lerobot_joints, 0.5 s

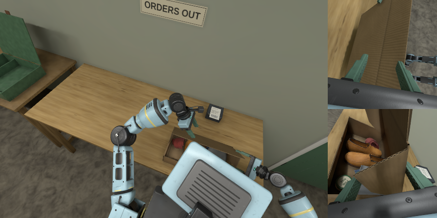R joints 130 70 -94 111 141 -37 -97, 539 -192 198, 32 87 -38, 77 0 64, 85. L joints 143 31 -72 79 124 -91 -29, 529 85 355, 0 -57 -82, -100 0 1, 59. Torso joints 318. Base. Camera 72 129 1071, 58 17 -79, 36 -93 6
{"right_j1.pos": 130.4, "right_j2.pos": 69.5, "right_j3.pos": -94.3, "right_j4.pos": 111.0, "right_j5.pos": 140.7, "right_j6.pos": -36.7, "right_j7.pos": -96.6, "right_grip.pos": 78, "left_j1.pos": 143.5, "left_j2.pos": 31.3, "left_j3.pos": -72.2, "left_j4.pos": 79.5, "left_j5.pos": 123.5, "left_j6.pos": -90.8, "left_j7.pos": -29.5, "left_grip.pos": 54, "t1.pos": 317.8, "forward.pos": 0.0, "left.pos": 0.0, "turn_left.pos": 0.0}

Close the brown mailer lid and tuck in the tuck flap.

{"right_j1.pos": 130.4, "right_j2.pos": 69.5, "right_j3.pos": -94.3, "right_j4.pos": 111.0, "right_j5.pos": 140.7, "right_j6.pos": -36.6, "right_j7.pos": -96.7, "right_grip.pos": 77, "left_j1.pos": 140.6, "left_j2.pos": 33.2, "left_j3.pos": -72.3, "left_j4.pos": 84.9, "left_j5.pos": 122.0, "left_j6.pos": -87.8, "left_j7.pos": -28.1, "left_grip.pos": 54, "t1.pos": 317.8, "forward.pos": 0.2, "left.pos": 0.0, "turn_left.pos": 0.0}
